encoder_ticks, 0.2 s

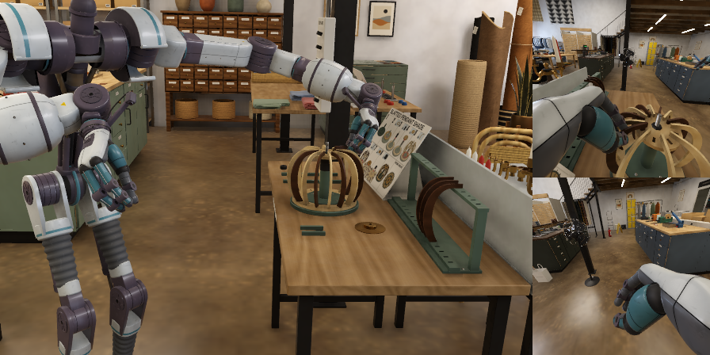R joints 61 55 -58 137 18 -105 136, 607 -225 1063, 53 25 -81, 44 -90 0, 15, tips 21 40 154, 33 75 155, 9 75 155. L joints 72 83 -76 60 156 -74 -58, 546 699 1013, -13 -58 -80, -90 41 -15, 0, tips 22 -47 153, 30 -69 155, 7 -66 153. Torso joints 529. Base. Camera 1552 -808 1437, -65 70 -29, 73 69 2
2745,2679,1386,3607,2250,859,3596,15,21,40,154,33,75,155,9,75,155,2864,2998,1182,2735,3825,1203,1384,0,22,-47,153,30,-69,155,7,-66,153,529,0,0,2048

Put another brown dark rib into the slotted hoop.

2745,2679,1386,3607,2250,859,3596,14,21,40,153,33,75,155,9,75,155,2865,2998,1182,2736,3824,1202,1385,0,21,-61,149,30,-63,153,7,-61,151,529,0,0,2048
